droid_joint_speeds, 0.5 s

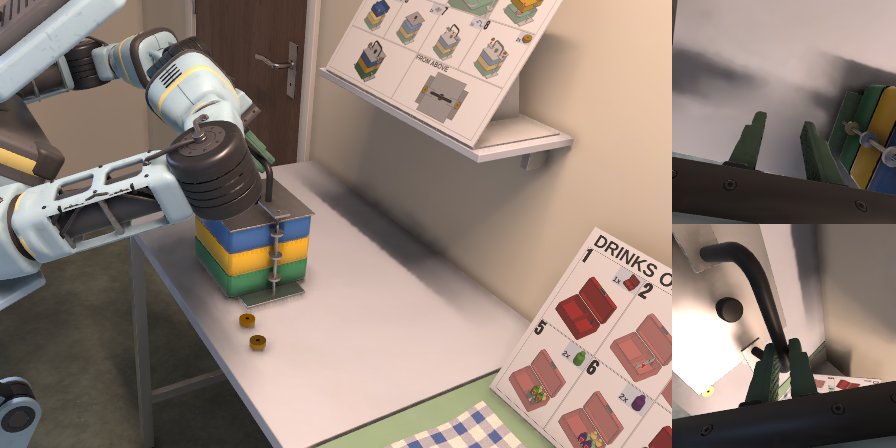R joints 146 32 -90 115 71 -102 -7, 550 -157 247, 64 -25 -73, 75 -2 66, 12. L joints 128 26 -78 96 -95 101 70, 555 104 157, 20 1 -98, 3 -100 0, 36. Torso joints 316. Base. Camera 46 -1097 711, 51 72 -48, 84 -54 9

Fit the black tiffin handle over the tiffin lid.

[-0.04, 0.00, -0.03, 0.03, -0.04, 0.01, 0.04, 1.00, 0.00, 0.00, 0.00, -0.01, 0.00, 0.00, 0.00, 0.67, 0.000, 0.000, 0.000, 0.000]
